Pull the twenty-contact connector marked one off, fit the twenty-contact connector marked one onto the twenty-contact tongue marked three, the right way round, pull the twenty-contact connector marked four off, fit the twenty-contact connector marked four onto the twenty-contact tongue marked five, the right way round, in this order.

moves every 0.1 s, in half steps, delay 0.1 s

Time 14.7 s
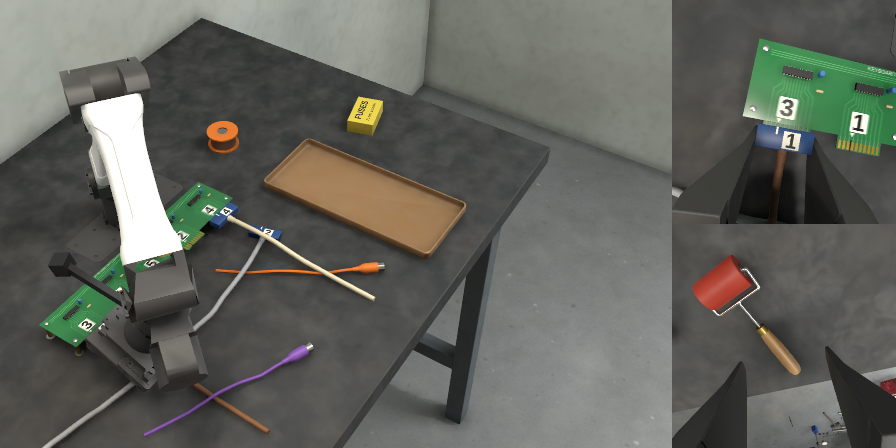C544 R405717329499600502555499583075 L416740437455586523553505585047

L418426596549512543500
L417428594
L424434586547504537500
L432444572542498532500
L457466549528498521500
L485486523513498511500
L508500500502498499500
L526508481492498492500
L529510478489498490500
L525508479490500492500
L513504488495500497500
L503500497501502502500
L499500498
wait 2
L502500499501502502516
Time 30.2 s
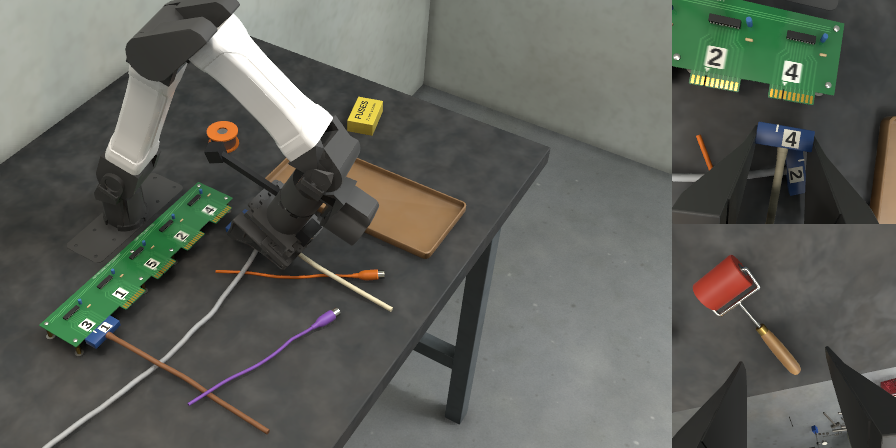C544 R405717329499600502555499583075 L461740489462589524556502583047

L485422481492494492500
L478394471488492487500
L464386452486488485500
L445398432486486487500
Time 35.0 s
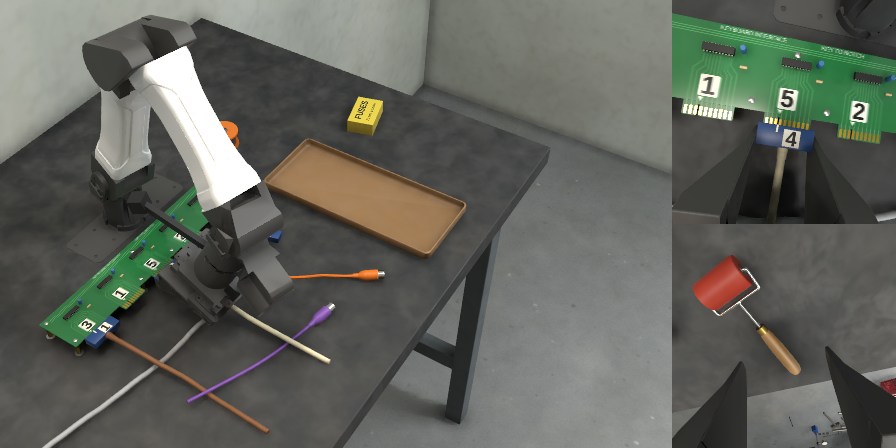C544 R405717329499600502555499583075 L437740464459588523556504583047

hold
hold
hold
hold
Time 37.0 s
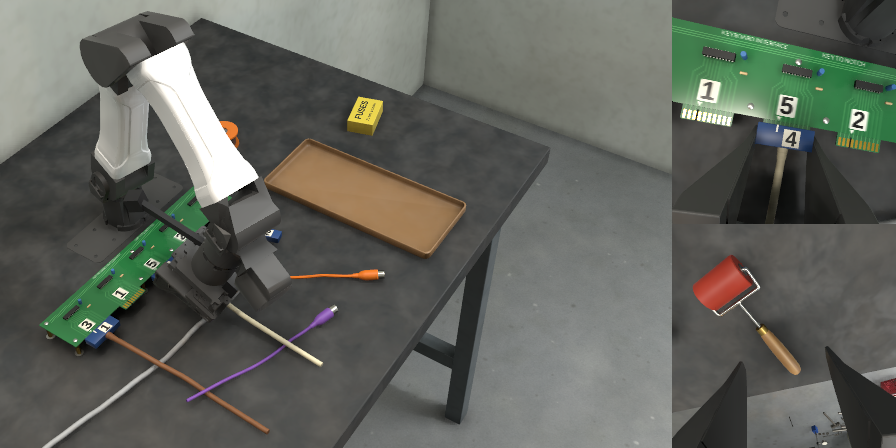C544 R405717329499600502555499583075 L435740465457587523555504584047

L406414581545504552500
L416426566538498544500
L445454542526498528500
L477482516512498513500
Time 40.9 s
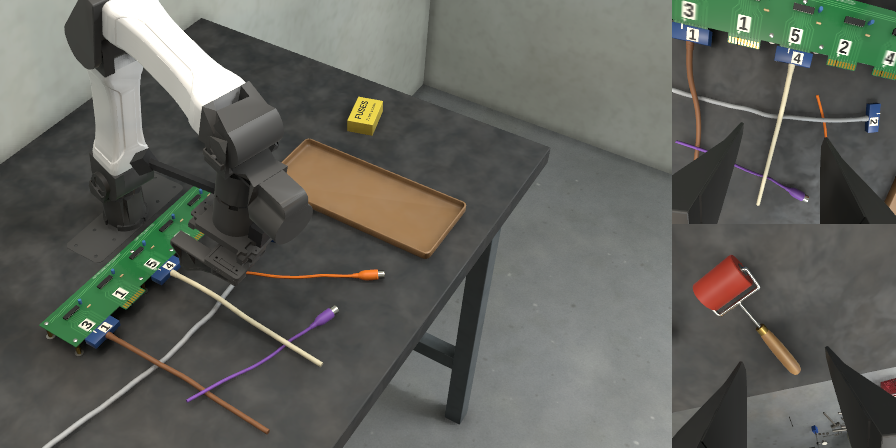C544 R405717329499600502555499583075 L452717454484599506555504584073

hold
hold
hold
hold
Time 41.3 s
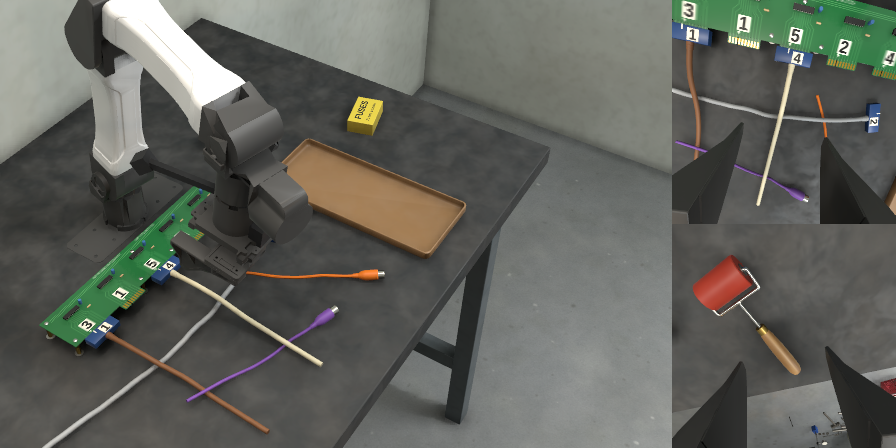C544 R405717329499600502555499583075 L452717454484599506555504584073

done
